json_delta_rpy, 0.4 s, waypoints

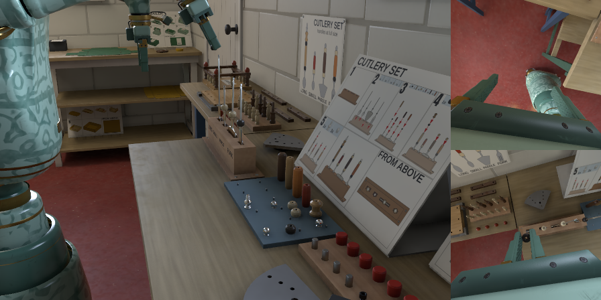R 557 45 276, 45 -1 -89, 0 -100 1, 17. L 387 317 190, 0 0 -100, 0 -100 0, 110. Base. Camera 295 -1134 402, 22 92 -33, 97 -24 -1

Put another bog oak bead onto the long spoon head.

{"right": {"position": {"x": 8.1, "y": -1.4, "z": -3.6}, "grip": 0.00}, "left": {"position": {"x": 0.0, "y": -0.1, "z": 0.1}}, "base": {"forward": 0.0, "left": 0.1, "turn_left": 0.0}}
